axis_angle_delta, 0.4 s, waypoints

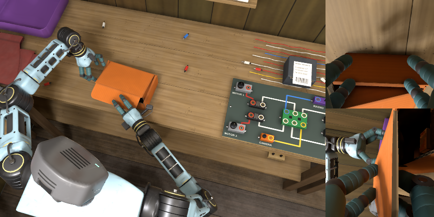R 453 83 109, 61 80 -2, 12 -12 -98, 0, tips 18 -7 129, 19 5 130, -19 2 129, -19 -10 130. L 577 237 84, -3 -25 -97, 100 -7 -2, 70, tips 18 43 131, 19 -43 131, -19 -42 131, -19 43 131. Base. Camera 11 -263 1181, 38 14 -91, 25 -97 -4

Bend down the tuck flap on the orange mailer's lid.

right position: 3.4 -0.5 4.1; rotation: -0.11 -0.99 -0.04 14.2; thumb: 0.0 2.0 -1.2; index: 0.0 -3.2 -2.5; middle: 0.0 -2.8 -2.2; ring: 0.0 3.3 -2.3
left position: 0.1 -0.1 -0.6; rotation: 0.61 -0.78 -0.12 1.0; gripper: 7.0; thumb: 0.0 0.1 0.0; index: 0.0 0.0 0.0; middle: 0.0 -0.1 0.2; ring: 0.0 0.0 0.0
base: 0.0 0.0 0.0
